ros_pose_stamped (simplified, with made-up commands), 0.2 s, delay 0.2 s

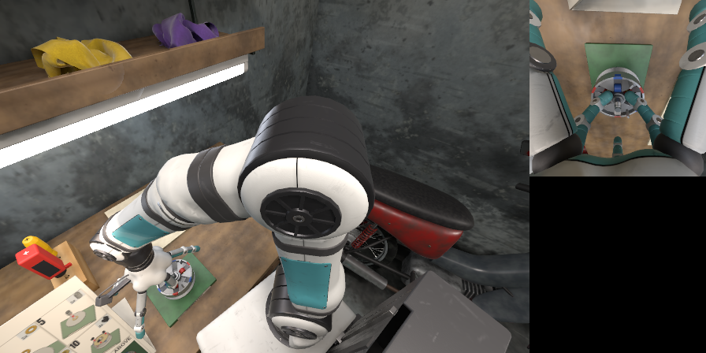R 337 238 105, 0 0 -100, 75 -66 0, 155, tips 0 -119 127, 111 -37 129, 11 17 148, -69 95 129, -17 -4 147. Base. Camera 5 139 730, 56 -43 -71, -61 -79 0
pose: {position: {x: 0.3369, y: 0.2382, z: 0.1051}, orientation: {x: 0.911, y: 0.412, z: -0.001, w: 0.001}}
gripper: {position: 0.1551}
thumb: {thumb_x: 0.0000, thumb_y: -0.1189, thumb_z: 0.1271}
index: {index_x: 0.1115, index_y: -0.0365, index_z: 0.1293}
middle: {middle_x: 0.0109, middle_y: 0.0171, middle_z: 0.1478}
ring: {ring_x: -0.0692, ring_y: 0.0951, ring_z: 0.1290}
little: {little_x: -0.0168, little_y: -0.0037, little_z: 0.1470}
base: {forward: 0.0000, left: 0.0000, turn_left: 0.000}

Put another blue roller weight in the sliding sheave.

pose: {position: {x: 0.3957, y: 0.2028, z: 0.1361}, orientation: {x: 0.913, y: 0.408, z: -0.001, w: 0.001}}
gripper: {position: 0.1550}
thumb: {thumb_x: 0.0000, thumb_y: -0.1193, thumb_z: 0.1273}
index: {index_x: 0.1114, index_y: -0.0357, index_z: 0.1296}
middle: {middle_x: 0.0113, middle_y: 0.0169, middle_z: 0.1468}
ring: {ring_x: -0.0690, ring_y: 0.0947, ring_z: 0.1292}
little: {little_x: -0.0191, little_y: -0.0064, little_z: 0.1466}
